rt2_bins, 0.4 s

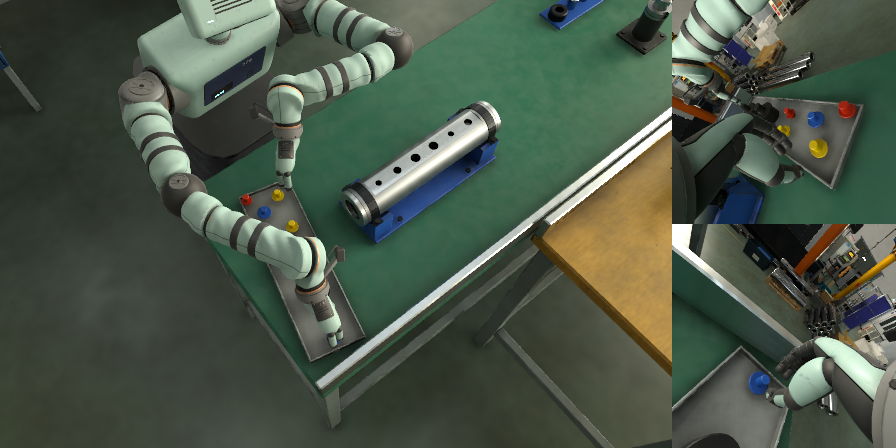R 805 -238 63, -2 0 -100, 95 -31 -2, 23, tips 13 22 104, 18 57 105, 4 57 105. L 467 -81 73, -1 1 -100, -76 65 1, 25, tips 13 -20 105, 18 -58 105, 4 -59 105. Base. Camera 1072 -430 1178, -35 29 -89, 66 75 -2

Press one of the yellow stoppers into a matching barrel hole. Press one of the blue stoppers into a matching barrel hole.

0 133 129 123 128 128 126 176 128 128 128 128 128 128 128 128 128 122 105 116 127 128 113 175 128 128 128 128 128 128 128 129 128 128 128 128
